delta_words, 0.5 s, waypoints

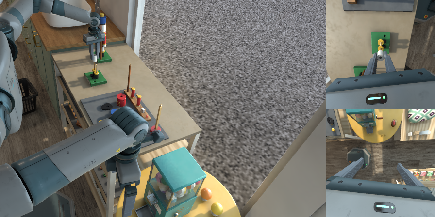R -8 685 398, 0 100 0, 33 0 -94, 128. L -291 995 1510, 0 100 0, -76 0 -65, 25. Base. Camera 1168, 11 67 74, 99 -16 0

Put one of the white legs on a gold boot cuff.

R right 0 tipaway 0 L down 7 close 25 B500500500
